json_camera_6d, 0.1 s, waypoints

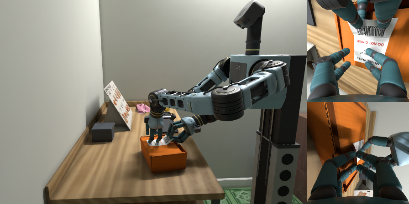R 76 159 1072, -88 47 -11, -42 -86 -30, 0, tips 18 -10 128, 19 3 126, -19 4 126, -19 -9 128. L -3 160 1075, -12 80 59, 21 60 -78, 34, tips 18 25 131, 19 -26 131, -19 -26 131, -19 26 131. Base. Camera 490, -1 -98 -22
{"right": {"position": [0.076, 0.159, 1.072], "rotation": [0.238, 0.214, -0.947, -0.421, -0.856, -0.299], "gripper": 0.000, "thumb": [0.018, -0.010, 0.128], "index": [0.019, 0.003, 0.126], "middle": [-0.019, 0.004, 0.126], "ring": [-0.019, -0.009, 0.128]}, "left": {"position": [-0.003, 0.160, 1.075], "rotation": [0.971, -0.030, 0.238, 0.209, 0.596, -0.775], "gripper": 0.034, "thumb": [0.018, 0.025, 0.131], "index": [0.019, -0.026, 0.131], "middle": [-0.019, -0.026, 0.131], "ring": [-0.019, 0.026, 0.131]}, "base": [0.000, 0.000, 0.000]}

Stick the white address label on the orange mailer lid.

{"right": {"position": [0.076, 0.159, 1.072], "rotation": [0.238, 0.212, -0.948, -0.414, -0.861, -0.296], "gripper": 0.029, "thumb": [0.018, -0.021, 0.133], "index": [0.019, 0.021, 0.132], "middle": [-0.019, 0.021, 0.132], "ring": [-0.019, -0.023, 0.133]}, "left": {"position": [-0.003, 0.168, 1.076], "rotation": [0.970, -0.030, 0.241, 0.210, 0.606, -0.767], "gripper": 0.046, "thumb": [0.018, 0.036, 0.133], "index": [0.019, -0.026, 0.131], "middle": [-0.019, -0.026, 0.132], "ring": [-0.019, 0.030, 0.132]}, "base": [0.000, 0.000, 0.000]}
